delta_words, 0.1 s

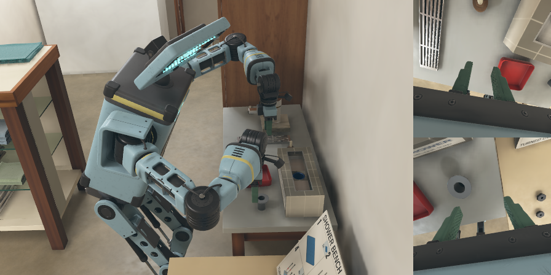R 101 969 1166, 0 100 0, -6 0 -100, 74. L 188 934 1510, -1 100 -1, 5 -1 -100, 34. Base. Camera 1087, -4 53 84, 100 7 0

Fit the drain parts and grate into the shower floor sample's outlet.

R right 21 down 22 away 34 ccw 1 L left 15 up 3 away 54 ccw 2 B500500500
